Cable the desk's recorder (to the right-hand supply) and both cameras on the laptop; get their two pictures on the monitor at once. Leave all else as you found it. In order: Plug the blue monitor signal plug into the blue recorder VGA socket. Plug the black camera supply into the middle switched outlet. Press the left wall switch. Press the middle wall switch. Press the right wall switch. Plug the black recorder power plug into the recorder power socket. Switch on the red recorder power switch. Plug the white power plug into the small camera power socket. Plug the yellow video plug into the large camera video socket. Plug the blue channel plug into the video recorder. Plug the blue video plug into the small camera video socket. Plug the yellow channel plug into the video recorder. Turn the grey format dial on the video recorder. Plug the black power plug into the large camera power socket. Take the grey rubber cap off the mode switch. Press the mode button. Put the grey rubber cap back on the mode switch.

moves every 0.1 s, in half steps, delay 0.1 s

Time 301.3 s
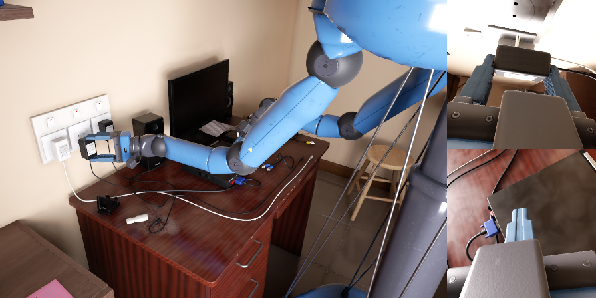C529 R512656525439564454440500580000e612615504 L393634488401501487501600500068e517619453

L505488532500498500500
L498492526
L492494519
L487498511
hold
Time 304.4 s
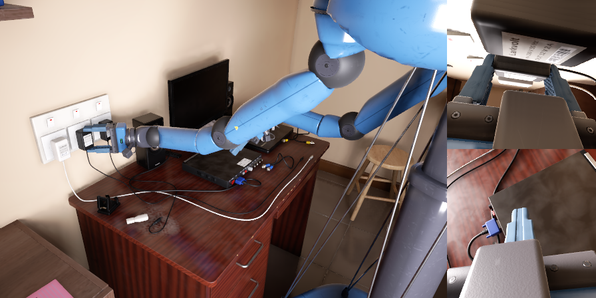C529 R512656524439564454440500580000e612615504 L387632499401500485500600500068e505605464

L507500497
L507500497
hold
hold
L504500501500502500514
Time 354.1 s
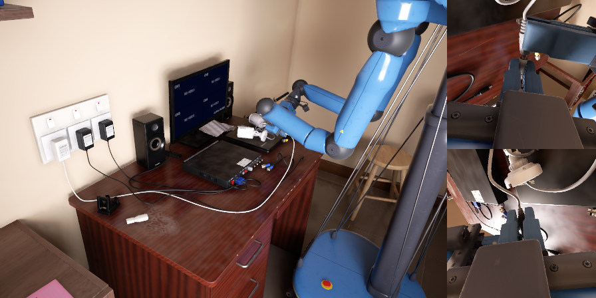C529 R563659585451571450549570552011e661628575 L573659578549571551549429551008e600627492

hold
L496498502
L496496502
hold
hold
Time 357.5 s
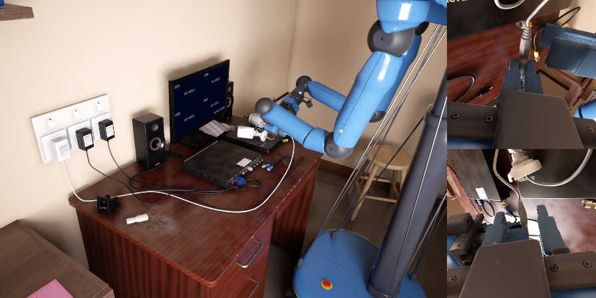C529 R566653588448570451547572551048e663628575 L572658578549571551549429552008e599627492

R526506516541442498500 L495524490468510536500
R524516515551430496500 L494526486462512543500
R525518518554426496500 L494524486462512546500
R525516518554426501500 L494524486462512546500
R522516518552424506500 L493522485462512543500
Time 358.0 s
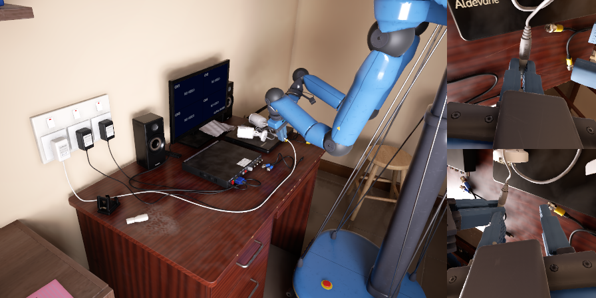C529 R574655593472588460510544589048e656627578 L570664575525593525571465561008e600626496

R522518518550420506500 L494522489471508533500
R520516519544418506500 L496524493482506522500
R520514516537418502500 L497526497492502512500
R517514514531422496500 L499524499497500503510
R512508508518452495500 L500516497
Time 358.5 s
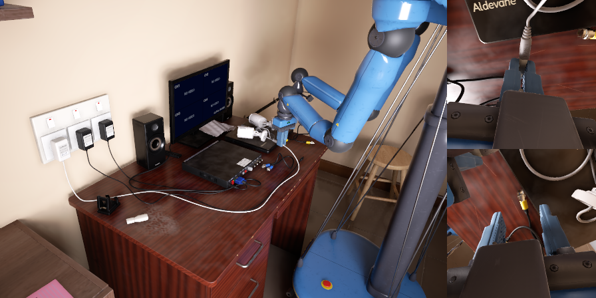C529 R580660599487598487439502579048e656627575 L569671573499600501580500560008e602625501

hold
R501500501500498500500
R500500500
hold
hold
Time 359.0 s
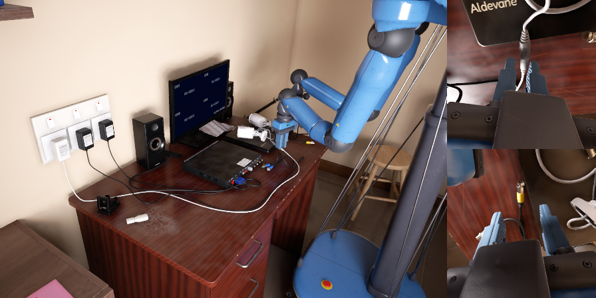C529 R581661600491599493423498564048e656627575 L569673573500600501580500560018e602625500

hold
hold
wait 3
R501510499500500497500 L500470503506500503500
R500518497498500496500 L499440504511500505530
R500512497 L494434506511502505500
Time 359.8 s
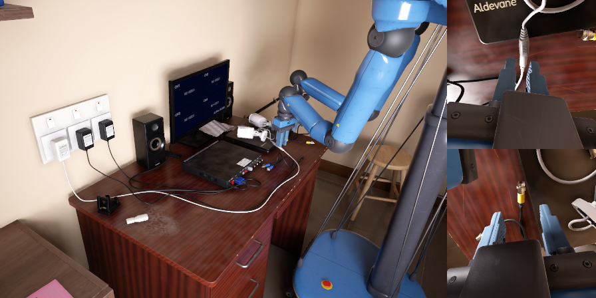C529 R581663600493599493423499564048e656627575 L569669573498600504580499560018e603626500

L488440510509510505500
L477452522502540507500
L465464531494570506500
L457470537492582506500
L452476539492586509500
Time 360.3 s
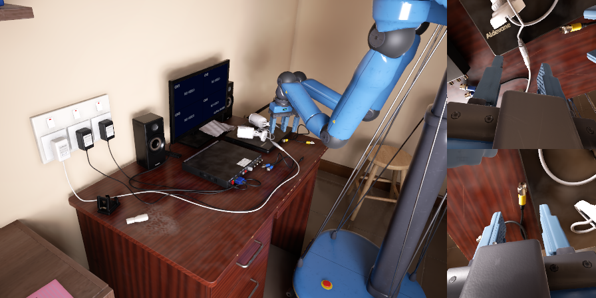C529 R581663599493599492423500564048e656627575 L563655579496600508597502526048e599624505

L450482541489586509500
L452486542487586507500
L452490542487586507500
L450496544488586510500
L450502547489586509500
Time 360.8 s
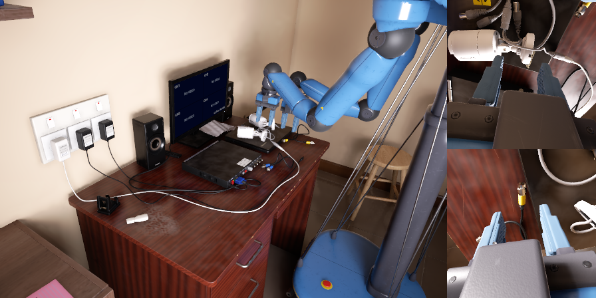C529 R581663599493599492423500564048e656627575 L549651590493600501584506446048e590615521

L450504547489586509500
L452506545490586507500
L459512546490586507500
L473526546493586507500
L488536544496580504500
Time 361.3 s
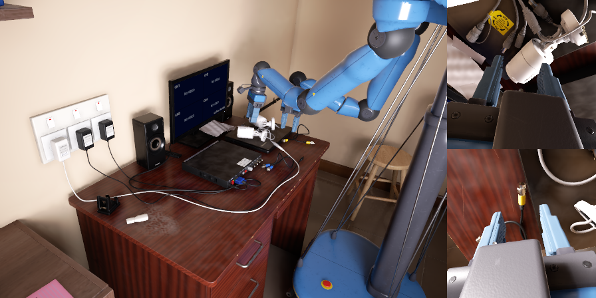C529 R581663599493599492423500564048e656627575 L536654603486599499516501401048e583604533

L498526526499548504500
L500508508500516503500
hold
hold
R500500500500500500471 L492508503503498506469
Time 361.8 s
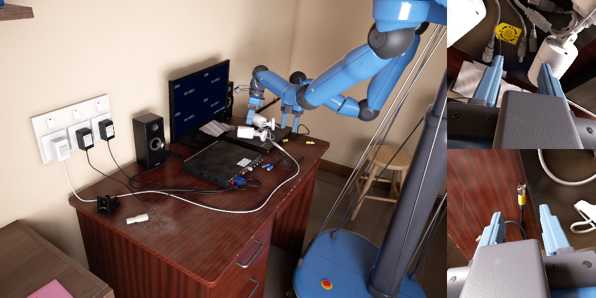C529 R581663599493599492423500564048e656627575 L535658608484599502486499401048e582601537

L482516508503498508500
L479518508502498510500
L476516508503498511500
R500498500 L478516506502498513500
R500500500 L479514508502498513500
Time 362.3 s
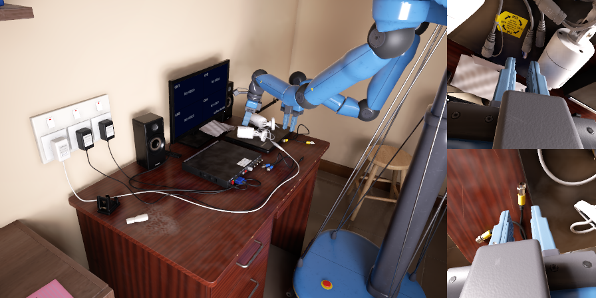C529 R581664599493599492423500564020e656627575 L530663610476597503487500401017e581600537

R503508503500498500500 L479516508503498511500
R507516504 L479518508502500510500
R509520505500498500500 L482522505500500506500
R509522505 L487524502
R507520504500498500500 L490526502501500501500
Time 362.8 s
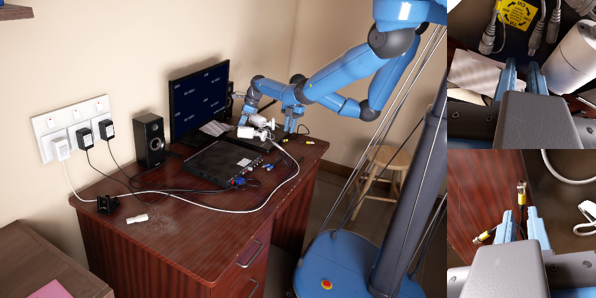C529 R582667600494599492422500563019e657627575 L524668612468595504488500401017e580597540

R507520504500496500500 L492524500
R507520504 L494514500
R507522504
R504524501 L498498496
R501526499499498501500 L500498489
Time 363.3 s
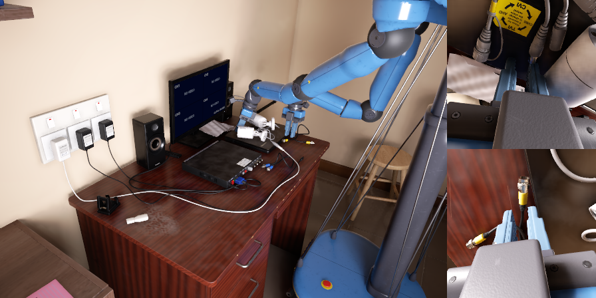C529 R584673602494599492421500561019e660627574 L523673612468595504488501401017e578594542

R500528497 L500500489
R499526499 L503500489
R499516499 L514500491498500493500
R499504499 L525504494497500483500
R496500493 L530502498497500480500
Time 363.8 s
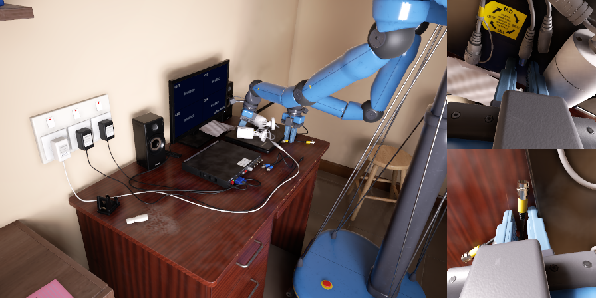C529 R584680601493599491420500561019e660628574 L525673609471596504488500401017e579598539

R491500489 L531502496498500482500
R491498486 L532502495498500482500
R491498486 L530500495498500482500
R490500488 L520500497498500487500
R490500488
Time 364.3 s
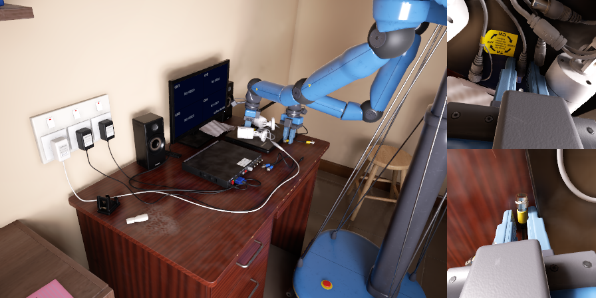C529 R582679598493599491421500561019e660627574 L533673608488599502488500401017e578597539

hold
hold
hold
R501500499500500500481 L500500500500500500483
hold
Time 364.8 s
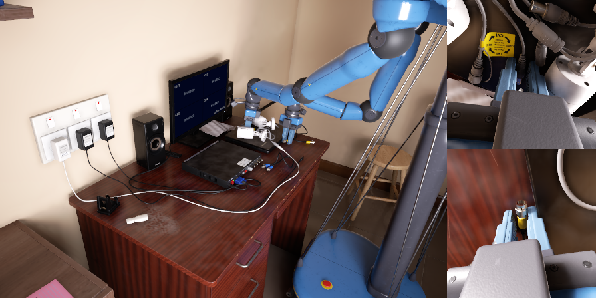C529 R581680597493599491420500561019e659627574 L533673608489599501488500401017e578596539

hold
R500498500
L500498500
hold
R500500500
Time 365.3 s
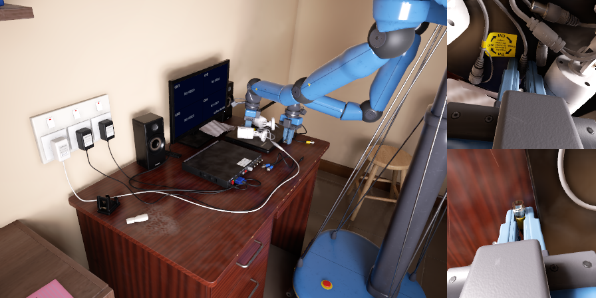C529 R581679597493599491420500561012e659627573 L533673608489599501488500401012e578596540

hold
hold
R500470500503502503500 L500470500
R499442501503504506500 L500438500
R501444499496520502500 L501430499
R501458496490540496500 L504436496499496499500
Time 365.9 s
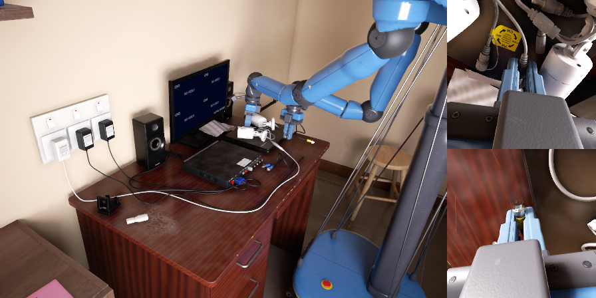C529 R580672597491599492423498564012e660627573 L533665608489599502488501401012e579598538

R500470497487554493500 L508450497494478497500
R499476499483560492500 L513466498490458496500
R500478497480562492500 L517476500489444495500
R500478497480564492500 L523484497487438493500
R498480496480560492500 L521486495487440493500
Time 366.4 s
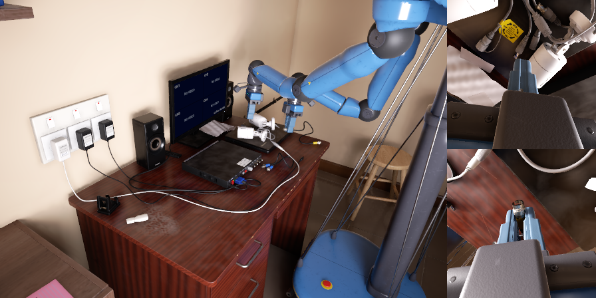C529 R581664596490598482468514594012e657627575 L536654607494599492523493403000e578595541

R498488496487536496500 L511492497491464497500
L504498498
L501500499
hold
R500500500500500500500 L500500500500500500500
